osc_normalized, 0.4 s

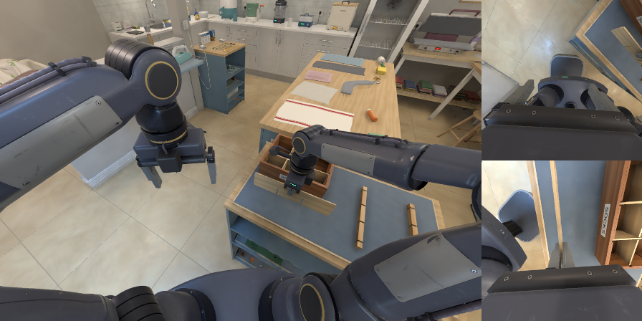R 365 -210 160, 0 1 -100, 83 -55 0, 3. L 295 92 355, 0 0 -100, 0 -100 0, 110. Base. Camera 51 -8 665, 68 -6 -73, -9 -100 0

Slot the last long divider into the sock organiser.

[0.466, -0.263, 0.106, -0.007, -0.002, -0.007, 0.99, 0.003, 0.000, -0.001, 0.000, 0.000, 0.000, -1.00, 0.000, 0.000, 0.000]
